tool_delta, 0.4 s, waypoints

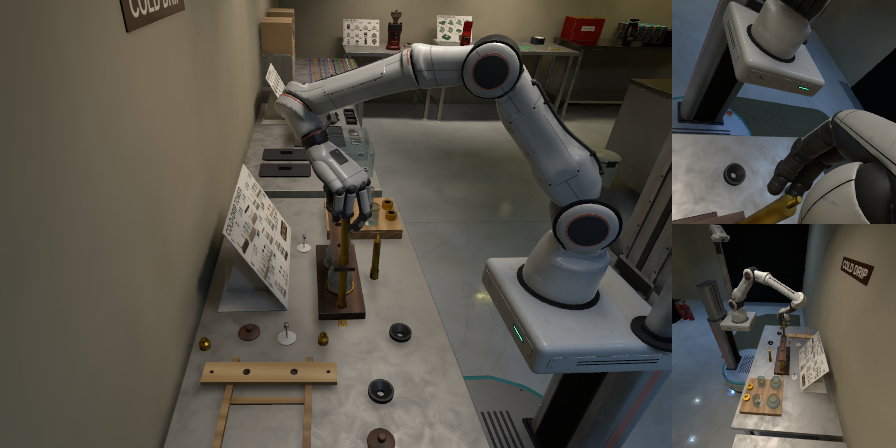R 37 533 883, -1 100 -1, 80 1 -60, 31, tips 22 41 176, 34 93 178, 9 93 178, -14 57 93, -31 56 84. Base. Camera 840, 2 53 85, 100 -3 0

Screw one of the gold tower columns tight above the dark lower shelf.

R497501501499501405501t500501500i500500500m500500500r500500500l500500500 B500500500
